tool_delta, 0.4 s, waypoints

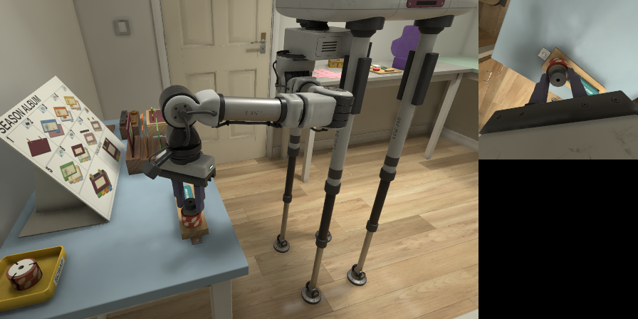R -110 388 485, 0 100 1, -93 0 37, 37. Base. Camera 460, 0 49 87, 100 1 0

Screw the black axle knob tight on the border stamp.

R500500501499499398500 B500500500
